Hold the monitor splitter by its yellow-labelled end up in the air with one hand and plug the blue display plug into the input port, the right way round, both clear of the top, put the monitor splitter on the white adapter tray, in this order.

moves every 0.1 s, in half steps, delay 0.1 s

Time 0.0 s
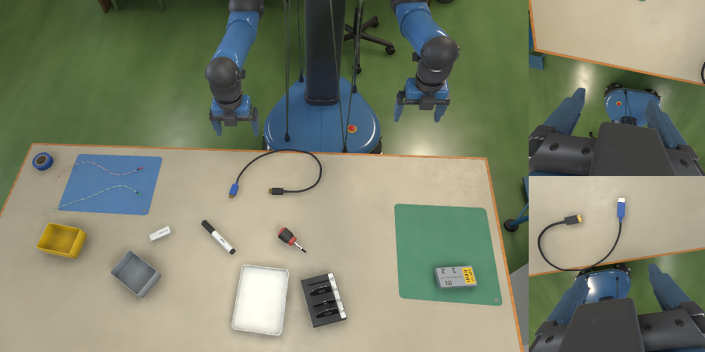C561 R452732415500600500400500509094e461690493 L573732419500600500400500508094e575698495

hold
B501500500
B503500498
R500500500 B506501496
B508501495
L500500498 B511502494
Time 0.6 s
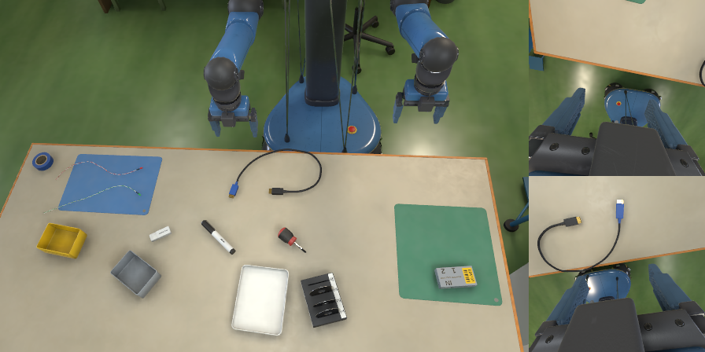C561 R451731414500600500400500509094e461690492 L572731417500600500400500509094e575698493

B514502492
B517502490
B519502489
B522503487
B524503486
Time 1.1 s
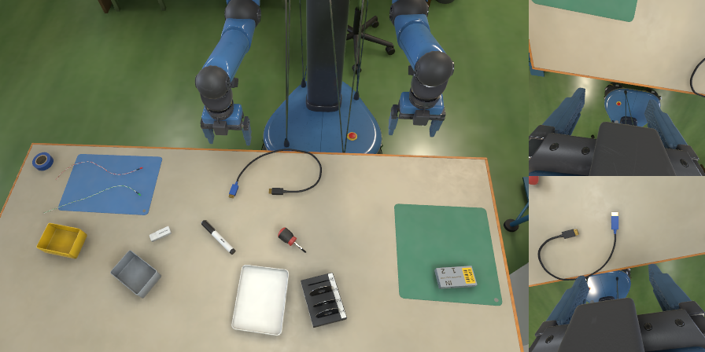C561 R446732408500600500401500513094e459690486 L567731406500600500401500513094e572698483

B526503485
B527503484
B529503482
B531504482
B532504481
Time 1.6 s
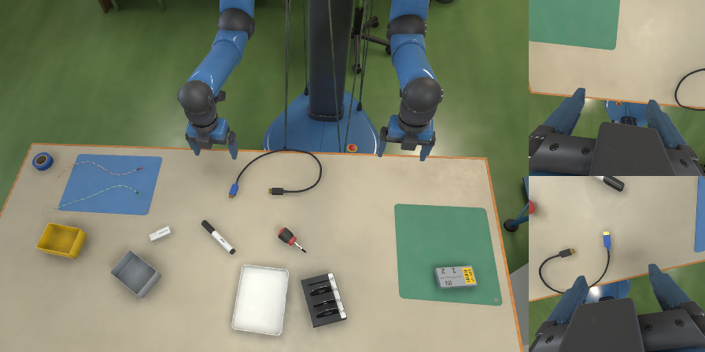C561 R436732398500600500402500519094e455690475 L557731388500600500402500519094e568698465

B533504481
B534504480
B534504480
B534503480
B534504480
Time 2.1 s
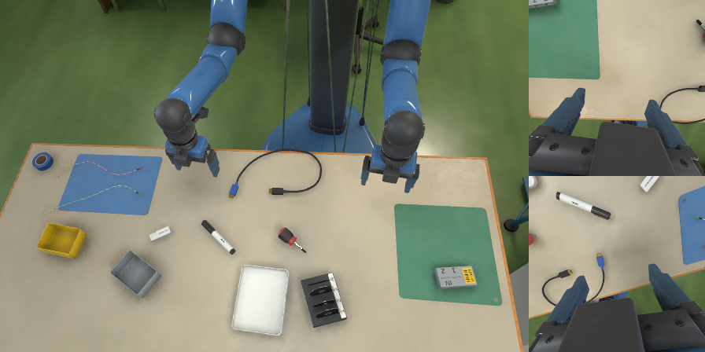C561 R424732386500600500404500527094e449690462 L544732367500600500404500526094e561698444

B534504480
B534504480
B533504480
B532504481
B531503482
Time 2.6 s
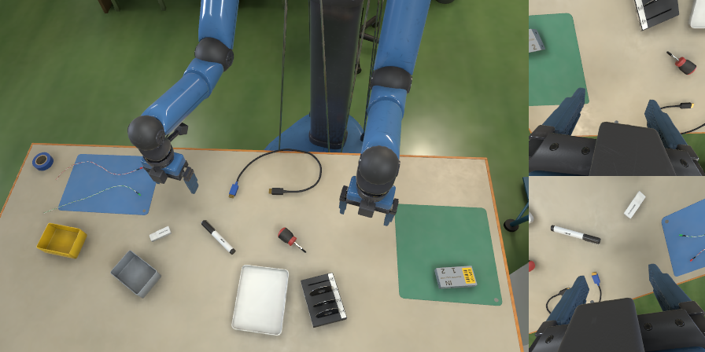C561 R411732375500600500406500534094e441690449 L529732347500600500406500534094e551698422

B530503483
B528503483
B526503484
B524503486
B522503487
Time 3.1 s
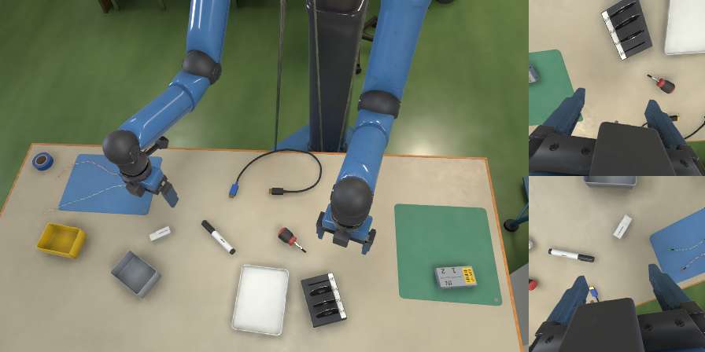C561 R399732367500600500408500540094e434690438 L515732331500600500408500540094e542698404

B520503488
B518502490
B515502491
B512502492
B510501494
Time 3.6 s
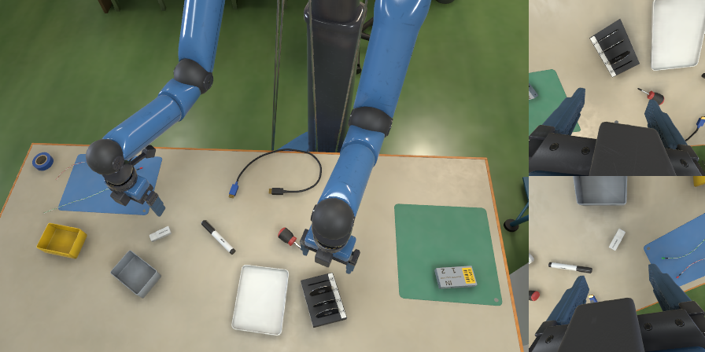C561 R391732362500600500410500544094e429690431 L506732321500600500410500544094e536698393

B507501496
B504501498
hold
hold
hold
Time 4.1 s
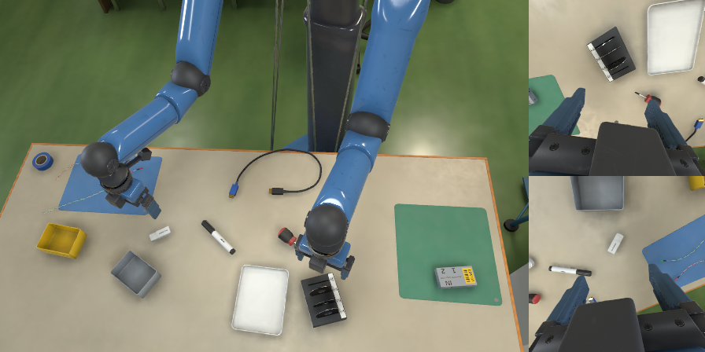C561 R390732361500600500411500545094e427690429 L504732319500600500410500545094e533698389

hold
hold
hold
R508502505500500500460 L513502499498492504480
R516504511498498501460 L531506499495480508500
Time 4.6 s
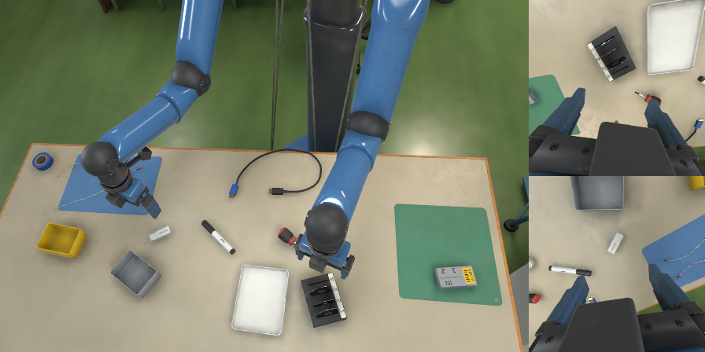C561 R390732361500600500411500545094e427690429 L504732319500600500410500544094e534698389

R530510521497496502460 L555510501496466512500
R543514530496496500500 L578514500498452515500
R554520537496496500500 L593518505502442515500
R561524539497496502500 L601522506510438515500
R564528540497494502500 L601524506512438516500
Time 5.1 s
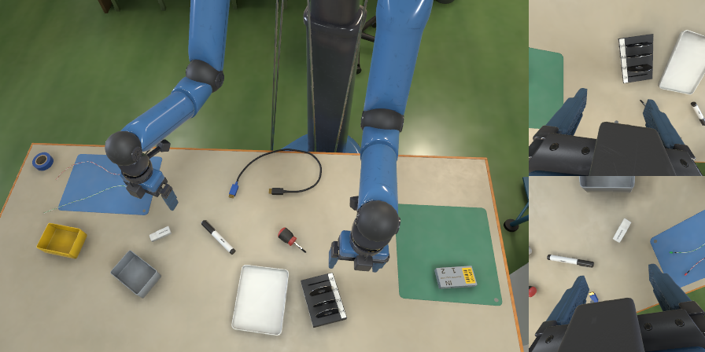C561 R401736369499600496409500542094e434697438 L524735320488599496401488503081e543702396

R564530540494494502460 L600524505514438515500
R565532542494494502469 L599526506516438514500
R563534543496494500500 L600528505517438515500
R562536541496494500500 L600528505517440515500
R562536541494494502500 L602530504517440515500
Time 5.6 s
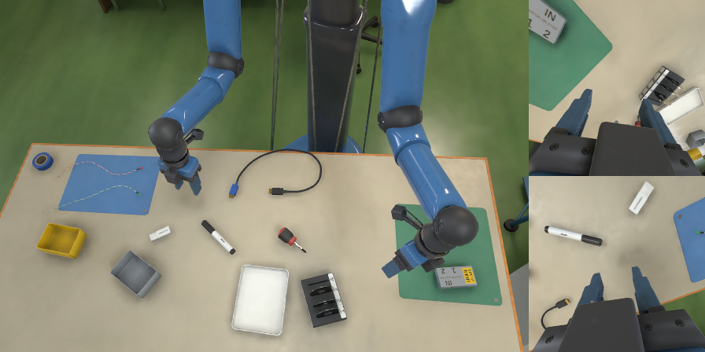C561 R418745380497600491407501536046e446706456 L552743321473596499420477444074e554703399

R562536541494494502500 L602532504519440514500
R559538541497494502500 L599532503521440515500
R558540539497496502500 L599534503524442515500
R557540537496496500500 L599536503524442515500
R550534534496496500500 L596534502523446514500
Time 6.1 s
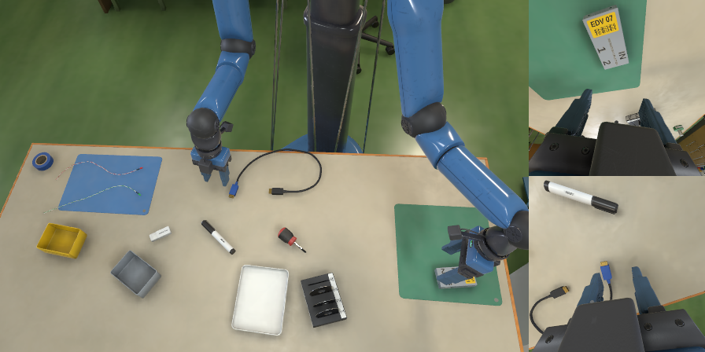C561 R435755391495599486405500532046e453709475 L580752322458591499468485406074e567700395

R539528527497496502500 L588532503524452511500
R526520519 L566524503520464509500
R516514511497498499500 L540514500510476505500
R508506505 L517506501504488502500
hold
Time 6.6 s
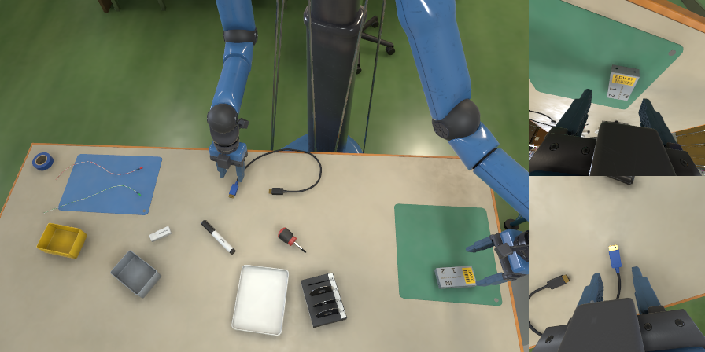C561 R444761397495598483404500529046e455708486 L598759323450586498504500400074e581693388

hold
R500500500
R500502500 L500502500
R501510497 L500510496502502499500
R501520497 L498520494
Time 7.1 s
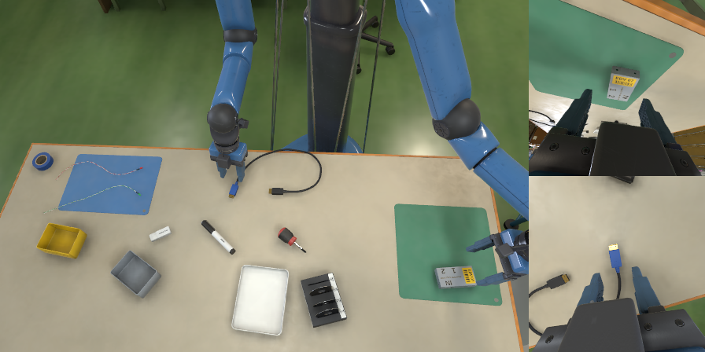C561 R443762397495598483404500529046e455708486 L598760323450587498505500400074e581692388

R498536494 L496536490
R497548492502502499500 L495546489499502498500
R497546492 L496546493
R498536494 L500538496
R500522496 L501524497
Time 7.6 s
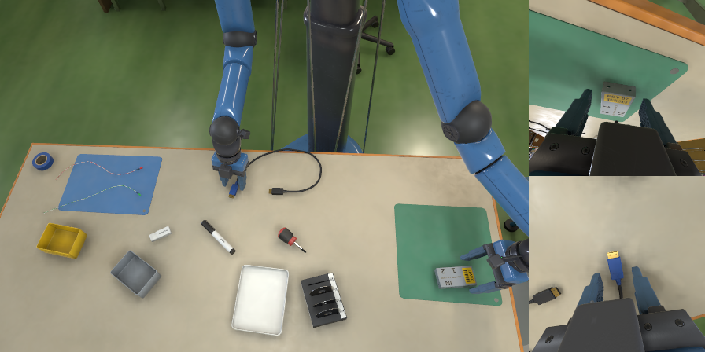C561 R443773395495599484405500530046e455708484 L597771321450587499503500400074e584688382

R500512500 L500510500
hold
hold
L500500500
hold
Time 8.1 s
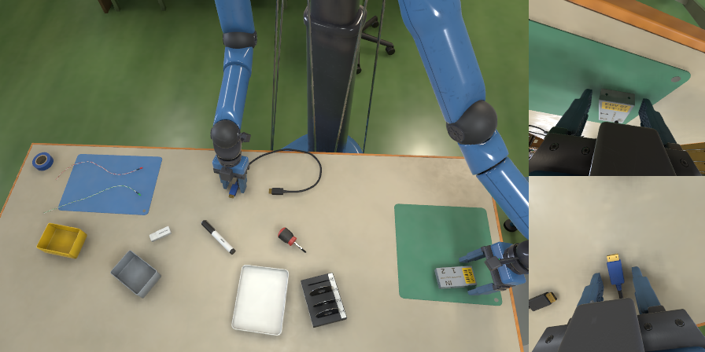C561 R443775395495599484405500530046e454708483 L597773321451587499503500400074e585686380

L500500500
R500500500500500500460 L500500500500500500460
R500500500500500500460 L501500502500500500460
R500498500500500500460 L500498500500500500460
L498500501
R500500500500500500468 L498500501500500500460
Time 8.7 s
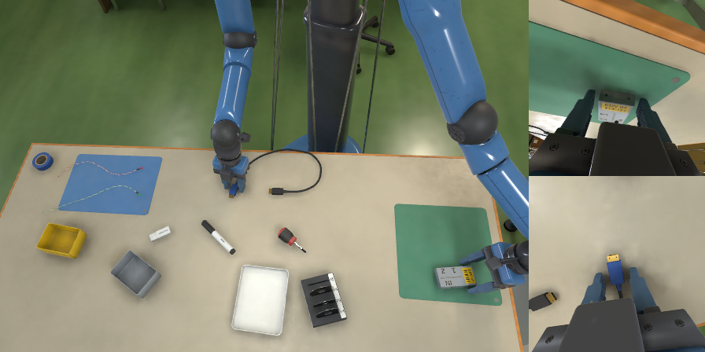C561 R443775395495599484405500530032e454708483 L597773321451587499503500400058e585685380

L500500500500500500490
L500500500500500500490
L500500500500500500490
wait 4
R499492498 L500486500
R498480494 L498472501
